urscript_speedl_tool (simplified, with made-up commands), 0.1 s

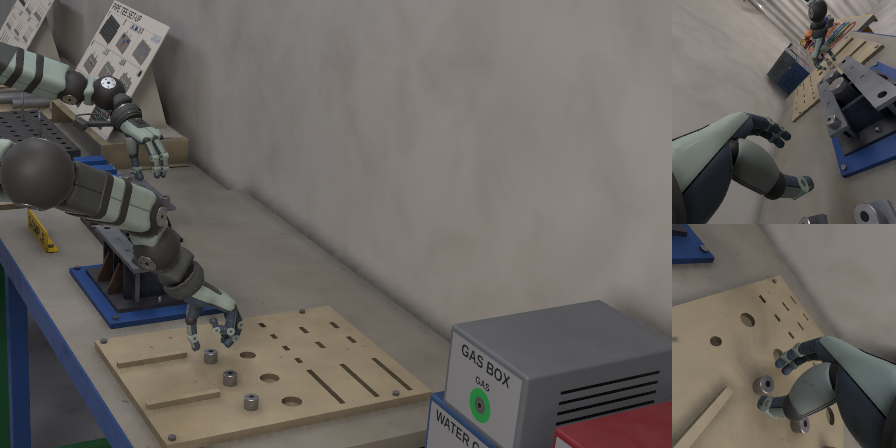R -147 745 1543, 1 100 0, 88 -1 47, 39, tips 12 13 104, 20 64 106, 5 65 105, -8 34 55. L -328 625 2034, 25 94 -23, -70 34 63, 50, tips 13 -8 104, 20 -71 105, 5 -71 106, -8 -34 55. Base. Camera 1645, 2 33 94, 100 -7 0

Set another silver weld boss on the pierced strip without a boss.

right: speedl(in_tool([0.000, 0.000, 0.000, 0.00, 0.00, 0.00]), a=5)
right: rq_move(132)
right: set_thumb([0.000, 0.000, 0.000])
right: set_index([0.000, 0.000, 0.000])
right: set_middle([0.000, 0.000, 0.000])
right: set_ring([0.000, 0.000, 0.000])
left: speedl(in_tool([0.000, 0.000, 0.000, 0.00, 0.00, 0.00]), a=5)
left: rq_move(97)
left: set_thumb([0.000, 0.000, 0.000])
left: set_index([0.000, 0.000, 0.000])
left: set_middle([0.000, 0.000, 0.000])
left: set_ring([0.000, 0.000, 0.000])
set_base([0.000, 0.000, 0.00])
